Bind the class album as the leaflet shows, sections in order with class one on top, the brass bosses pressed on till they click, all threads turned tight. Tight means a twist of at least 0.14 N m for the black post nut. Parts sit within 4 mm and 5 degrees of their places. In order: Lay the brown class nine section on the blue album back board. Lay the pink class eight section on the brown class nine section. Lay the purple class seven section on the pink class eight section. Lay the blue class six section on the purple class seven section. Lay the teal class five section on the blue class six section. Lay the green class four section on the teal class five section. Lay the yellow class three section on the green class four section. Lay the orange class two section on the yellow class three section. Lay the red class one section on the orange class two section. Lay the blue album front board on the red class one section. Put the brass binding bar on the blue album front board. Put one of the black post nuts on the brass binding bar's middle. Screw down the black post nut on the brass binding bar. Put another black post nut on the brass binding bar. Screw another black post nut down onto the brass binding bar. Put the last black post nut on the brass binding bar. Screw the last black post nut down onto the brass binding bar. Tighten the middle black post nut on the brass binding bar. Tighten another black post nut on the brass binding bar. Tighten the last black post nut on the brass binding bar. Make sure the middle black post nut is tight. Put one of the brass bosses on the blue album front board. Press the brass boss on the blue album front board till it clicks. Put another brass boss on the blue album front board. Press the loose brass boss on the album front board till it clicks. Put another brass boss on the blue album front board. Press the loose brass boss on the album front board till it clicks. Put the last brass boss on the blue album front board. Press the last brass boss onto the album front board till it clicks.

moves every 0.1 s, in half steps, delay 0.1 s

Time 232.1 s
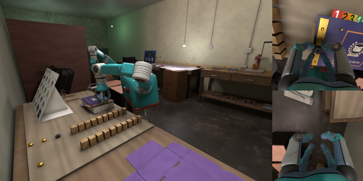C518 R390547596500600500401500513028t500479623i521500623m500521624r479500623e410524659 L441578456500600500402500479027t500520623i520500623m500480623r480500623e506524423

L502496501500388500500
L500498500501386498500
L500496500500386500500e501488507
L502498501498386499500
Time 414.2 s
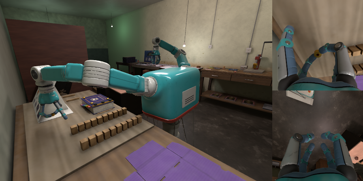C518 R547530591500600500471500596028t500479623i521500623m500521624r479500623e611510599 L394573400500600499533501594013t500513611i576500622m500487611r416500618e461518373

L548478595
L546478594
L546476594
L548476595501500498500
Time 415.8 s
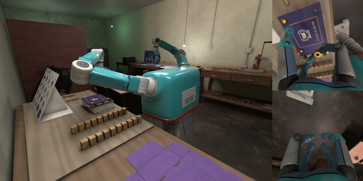C518 R547530591500600500471500596028t500479623i521500623m500521624r479500623e611510599 L433556483500600499533501594013t500513611i576500622m500487611r416500618e430521414

L521488543
L511492522
hold
L503498499
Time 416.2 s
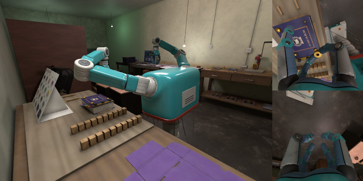C518 R547530592500600500471500596028t500479623i521500623m500521624r479500623e611510599 L438554494500600499533501594013t500513611i576500622m500487611r416500618e428521426

hold
hold
B494500506
B482500516
B470499529
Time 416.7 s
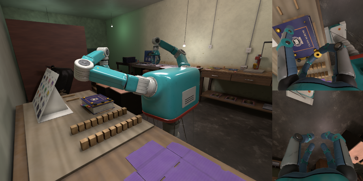C518 R547530591500600500471500596028t500479623i521500623m500521624r479500623e611510599 L439554493501600499533501595013t500513611i576500622m500487611r416500618e429521425

L506492490 B460500539
R502496496 B450500549
R498498499 B442500560
B438500567
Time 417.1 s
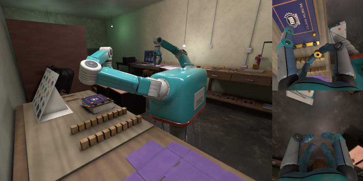C518 R549530579500600500462500593028t500479623i521500623m500521624r479500623e612510592 L450554471501600499524501597013t500513611i576500622m500487611r416500618e447521402

R503496497 L503496497 B436501572
B436501578
L501498498 B440502579
B446502576
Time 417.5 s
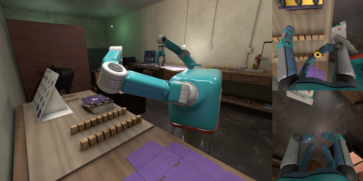C518 R555529558500600500449500586028t500479623i521500623m500521624r479500623e615510581 L473553438500600499510501600013t500513611i576500622m500487611r416500618e479521369

B455503572
B465504563
B477505552
L498498504 B490505542
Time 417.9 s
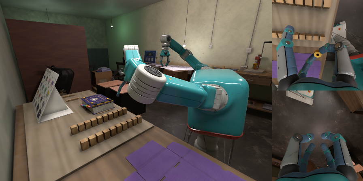C518 R560529543500600500440499580028t500479623i521500623m500521624r479500623e617510573 L492553414500600500498500600013t500513611i576500622m500487611r416500618e506521347

B499506532
R496500500 L495500502 B502506523
B502507523
B503508529
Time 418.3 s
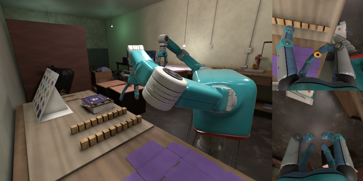C518 R553530538500600500433500574028t500479623i521500623m500521624r479500623e608510572 L497554403501600499490501599013t500513611i576500622m500487611r416500618e517521337

B504509538
B504510545
L498500499 B504511550
B504512557
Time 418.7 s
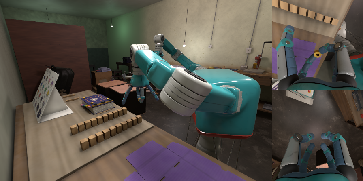C518 R542530531500600500425500566028t500479623i521500623m500521624r479500623e592510571 L501554391501600499478501598013t500513611i576500622m500487611r416500618e529521328

B505514561
R498498499 B505516566
L501498498 B505518568
B504521570
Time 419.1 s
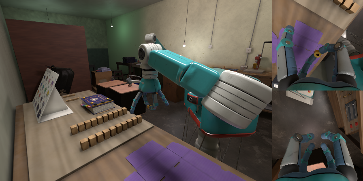C518 R523530516500600500413500550028t500479623i521500623m500521624r479500623e564510566 L511554371501600500459501591013t500513611i576500622m500487611r416500618e550521314

B504523571
R501498498 B504526573
B505529568
B504532561
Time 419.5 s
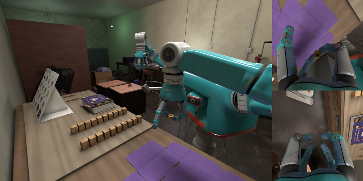C518 R504529493500600500404500527028t500479623i521500623m500521624r479500623e531510551 L529553349501600500438501578013t500513611i576500622m500487611r416500618e581521304

B503535557
B503538553
B503540550
B502542547
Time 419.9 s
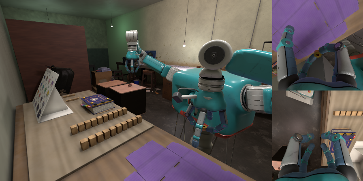C518 R491529468500600500400500504028t500479623i521500623m500521624r479500623e504510531 L548553333501600500421501562013t500513611i576500622m500487611r416500618e609521302

B501545540
B500548531
B500550524
B499551516
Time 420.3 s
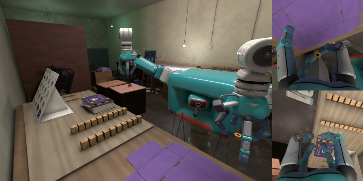C518 R484530445500600500401500485028t500479623i521500623m500521624r479500623e485510510 L565554324501600500411501546013t500513611i576500622m500487611r416500618e631521304

R502498501 L498498499 B498553508
B497554503
R504496506 B496554503
hold
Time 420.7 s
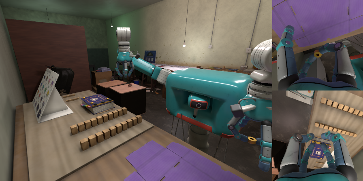C518 R482530438500600500402500480028t500479623i521500623m500521624r479500623e480510502 L570554321501600500409501541013t500513611i576500622m500487611r416500618e637521306

L501496503
hold
hold
hold
